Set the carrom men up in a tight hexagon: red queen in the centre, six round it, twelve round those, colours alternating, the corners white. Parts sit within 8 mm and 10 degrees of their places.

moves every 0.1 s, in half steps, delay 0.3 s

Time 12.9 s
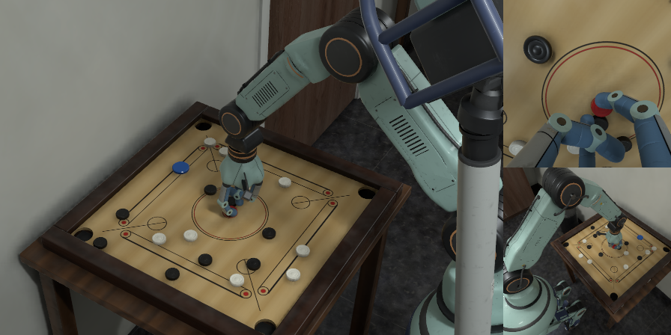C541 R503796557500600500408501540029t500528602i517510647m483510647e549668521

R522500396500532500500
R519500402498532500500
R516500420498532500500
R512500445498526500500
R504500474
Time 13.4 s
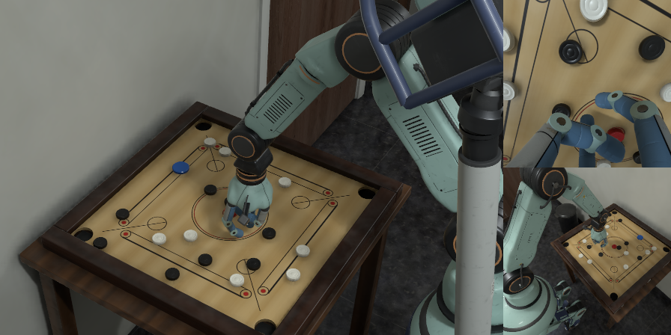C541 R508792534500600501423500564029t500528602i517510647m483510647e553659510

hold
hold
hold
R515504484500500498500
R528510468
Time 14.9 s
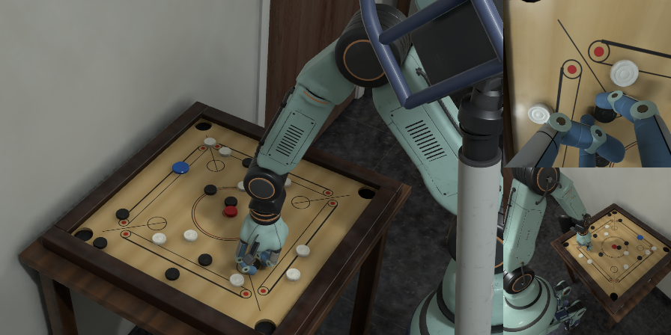C541 R514799516501600500435501576029t500528602i517510647m483510647e551659504

R481500566500530500500
R483500576500534502500
R485500577502534500500
R487500573502532500500
R491500565502528500500
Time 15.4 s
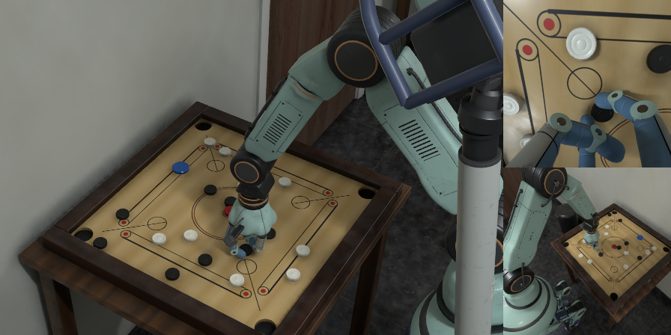C541 R508799528501600500451501587029t500528602i517510647m483510647e549662510

R493500554500522500500
R494500537500516500500
R494500525502512500500
R496500513
hold
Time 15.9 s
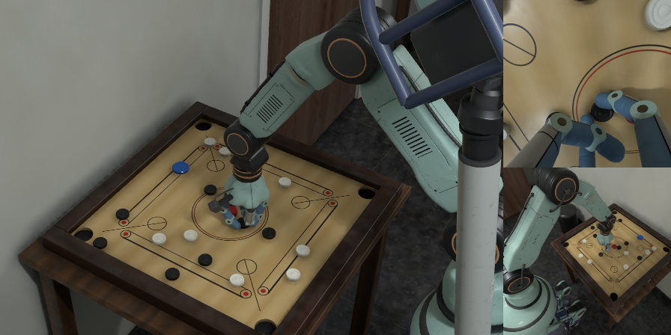C541 R505799547501600499477501597029t500528602i517510647m483510647e548667518

hold
hold
R501486496500504500500
R502472498500508500500
R512468514500514500500
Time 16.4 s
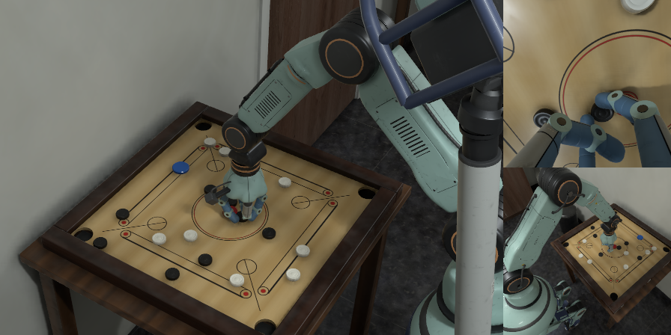C541 R505799551501600500482500598029t500528602i517510647m483510647e548668519

R524474537500522500500
R538484561500526500500
R546494575500524500500
R551500582500524500500
R552500584500526500500
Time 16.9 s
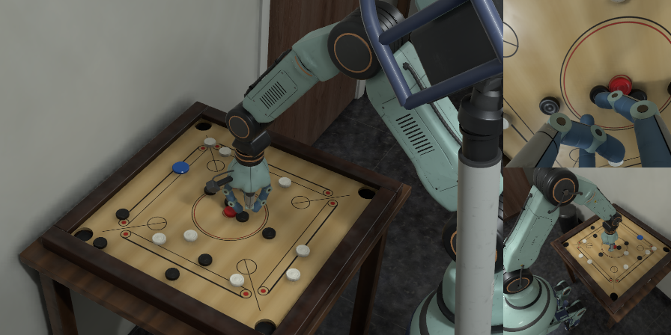C541 R507793554501600500493500600029t500528602i517510647m483510647e552664519

R554500585500526500500
R551500580500524500500
R543500568500526498500
R532500552502524498500
R517500529502514500500
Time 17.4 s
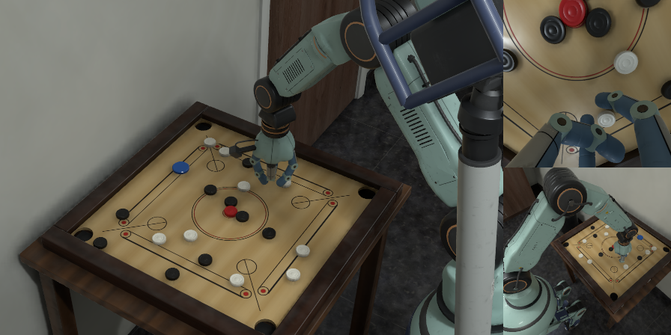C541 R521792575500600499517500599029t500528602i517510647m483510647e558666529

R507500509
hold
hold
R498516500
R498532500
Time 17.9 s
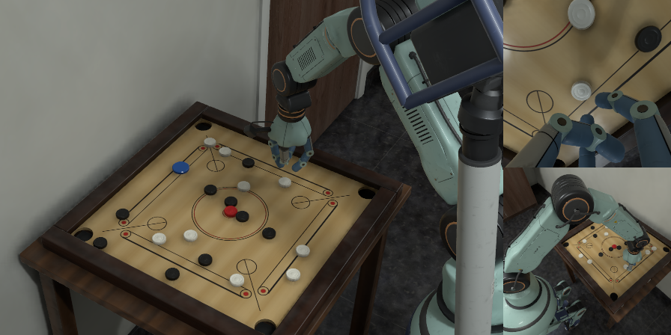C541 R529792587500600500532500595029t500528602i517510647m483510647e561668534

R498532500
R500524498
R501512496
R497506493500502500500
R493502483500506498500
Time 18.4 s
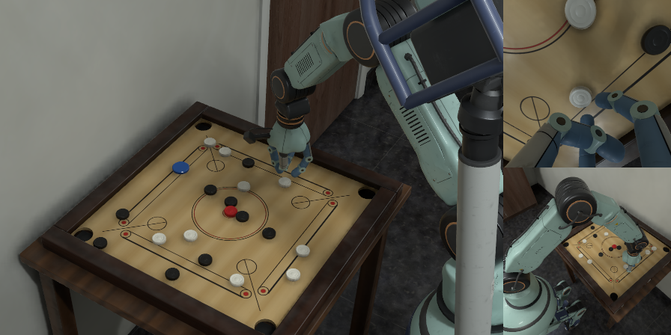C541 R529797587501600500532500595029t500528602i517510647m483510647e559671536

R487500471500512498500
R478500464500518500500
R467500458500524502500
R455500456500530500500
R447500456500532500500
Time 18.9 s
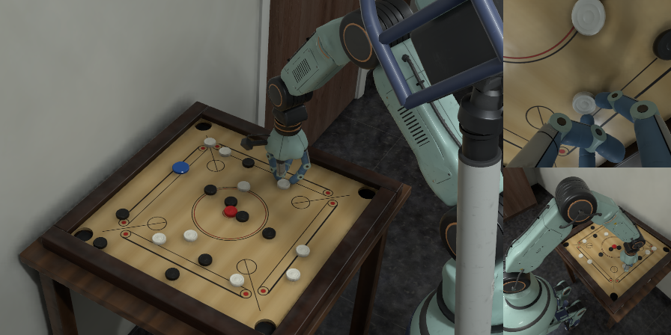C541 R527799583501600500537500593029t500528602i517510647m483510647e558671535

R444500458500532500500
R446500460500532500500
R451500465500528502500
R460500471500522502500
R471500479498518500500
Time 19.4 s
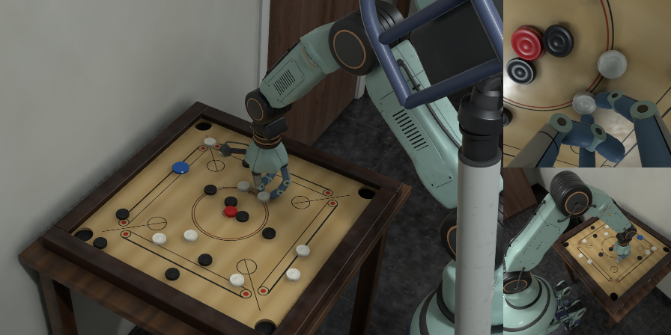C541 R515799572501600500560499580029t500528602i517510647m483510647e552671529

R480500484498512500500
R491500492
hold
hold
hold
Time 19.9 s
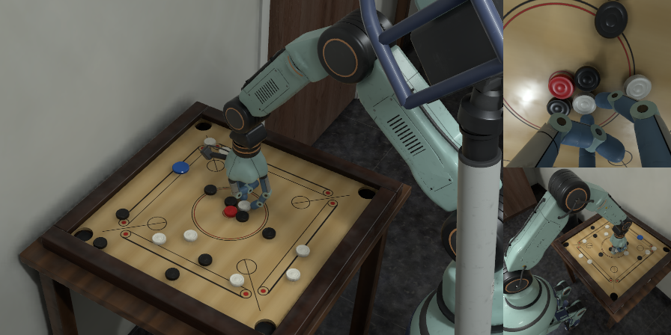C541 R505799565501600500575499566029t500528602i517510647m483510647e548672526

R502486502500502500500
R500472500
R488468490
R472472475
R454484462
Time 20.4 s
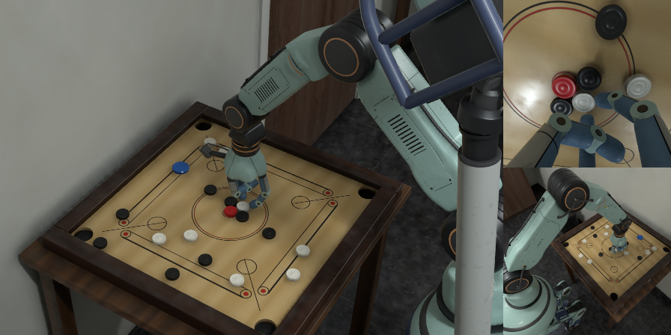C541 R505797565501600500576499565029t500528602i517510647m483510647e548672525

R443496452
R438500447
R436500446
R438502447
R440502447
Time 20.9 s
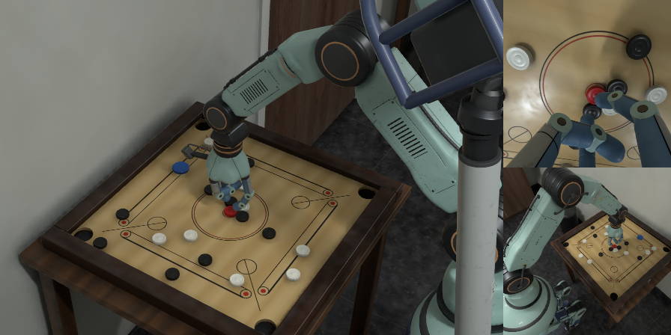C541 R494792556501600500576499565029t500528602i517510647m483510647e546670520

R449500455
R459500467
R477500482
hold
hold
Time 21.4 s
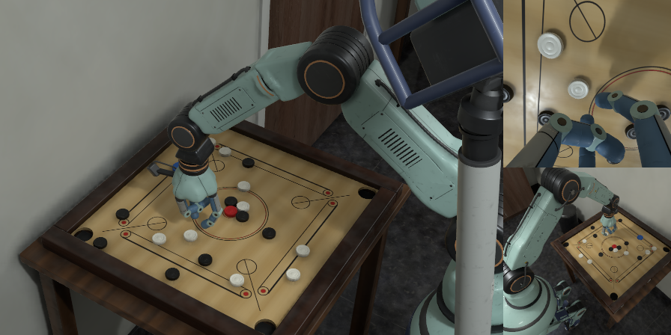C541 R478793542501600500576499565029t500528602i517510647m483510647e539674514

hold
R484504487
R470510474
R474516475
R484520485
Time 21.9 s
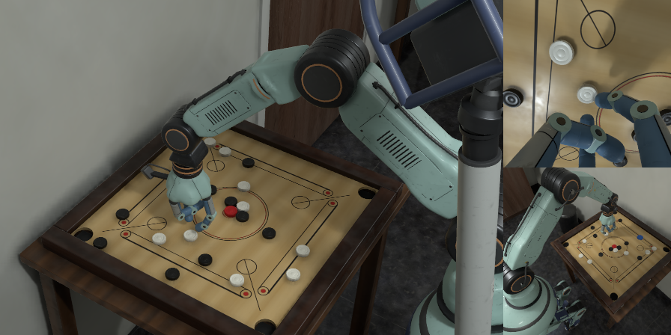C541 R476793541501600500576499565029t500528602i517510647m483510647e537675513

R495524495
R498522500
R502514502
R505508507
R509502518
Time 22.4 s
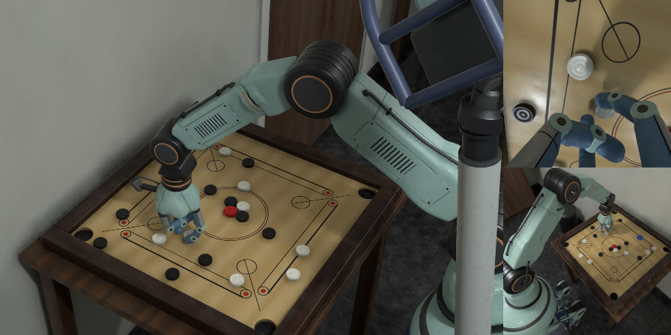C541 R471798536501600500576499565029t500528602i517510647m483510647e533680512

R513500531
R521500544
R525500553
R532500560
R537500565
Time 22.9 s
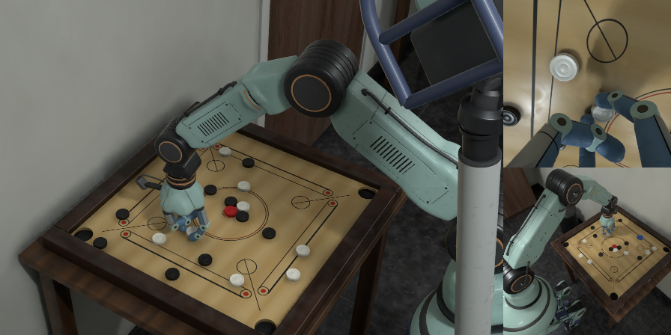C541 R473799541501600500576499565029t500528602i517510647m483510647e533681514

R539500557
R533500544
R525500531
R519500521
R510500512
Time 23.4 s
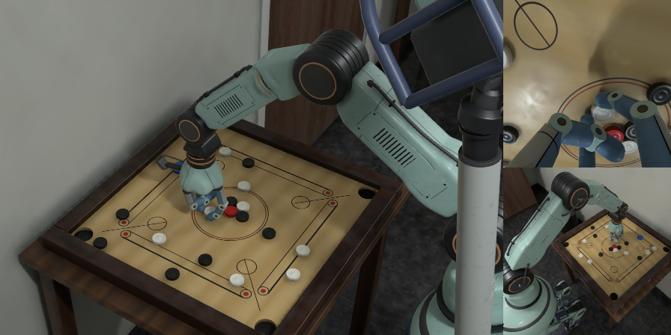C541 R483799557501600500576500565029t500528602i517510647m483510647e538680521

hold
hold
hold
R498486498500496500500
R497472493500492500500
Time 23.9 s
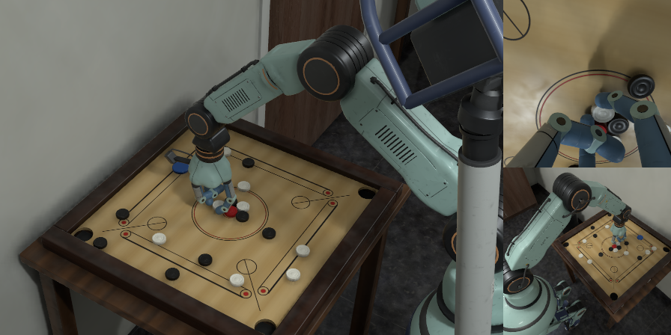C541 R486799561501600500576499565029t500528602i517510647m483510647e540680524

R497468473500484500500
R499474449500476500500
R500484421500472500500
R499494402500472500500
R498498394500472500500
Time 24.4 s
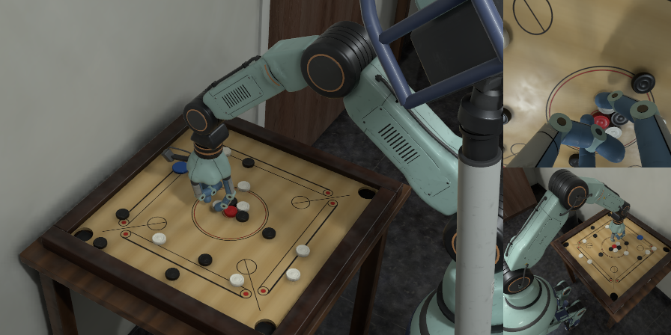C541 R486794557501600500570499572029t500528602i517510647m483510647e541677522

R499500398500472500500
R501500413500472500500
R501500433498474500500
R500500464498484500500
R500500488
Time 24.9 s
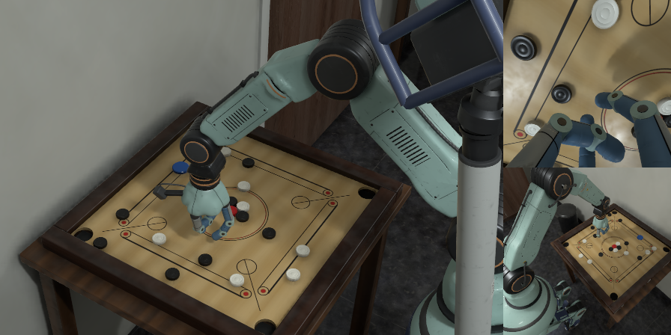C541 R485793531501600501548499588029t500528602i517510647m483510647e542669510

hold
hold
R491506480
R484510463
R485516467
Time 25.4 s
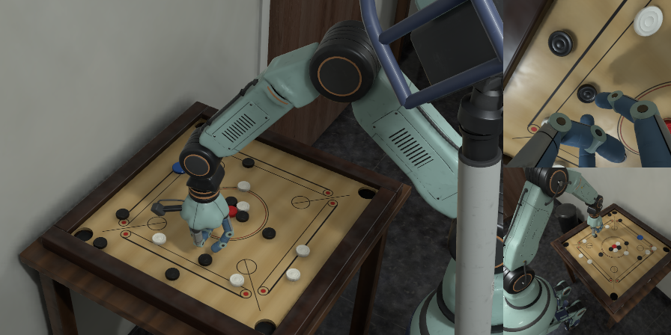C541 R485793524501600500539499592029t500528602i517510647m483510647e542667506

R491522480
R497524493
R498522498
R502514502
R503508507
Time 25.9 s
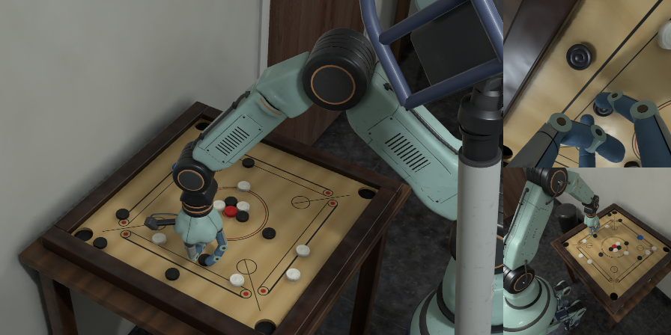C541 R482797518501600500539499592029t500528602i517510647m483510647e539669503

R507502517500494500500
R513500529500488500500
R517500542500484500500
R519500552500478500500
R521500565500472500500
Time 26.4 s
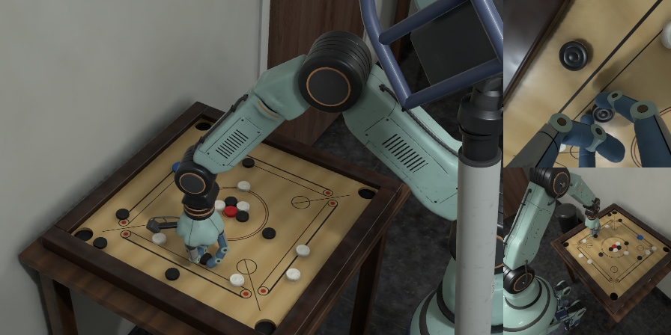C541 R483799520501600500536499593029t500528602i517510647m483510647e537671505

R520500572500468500500
R518500574500468500500
R514500571500470500500
R508500562502474500500
R506500550502478500500
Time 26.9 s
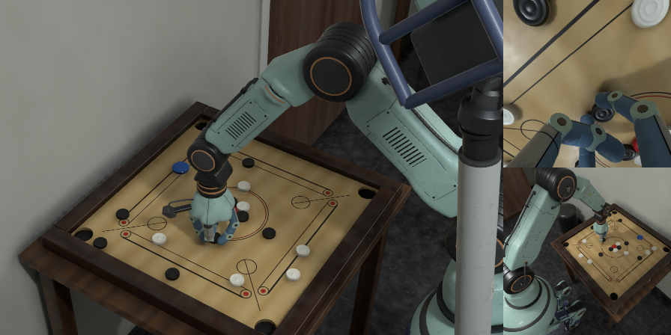C541 R489799536501600500513500599029t500528602i517510647m483510647e540671512

R502500535500484498500
R502500525500490498500
R500500514
hold
hold
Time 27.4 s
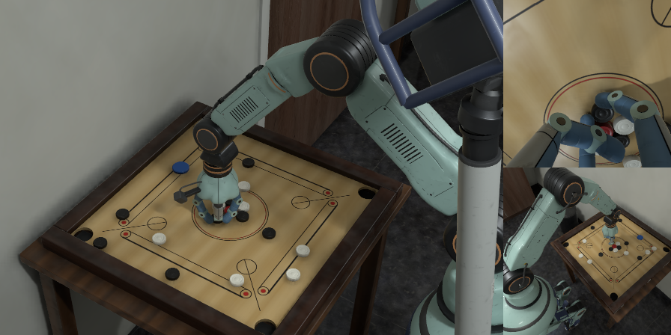C541 R491799550501600500493500600029t500528602i517510647m483510647e542674519

hold
R501486496500496500500
R503472492500492500500
R517468483496484499500
R533472471490478498500
R550482458488474498500
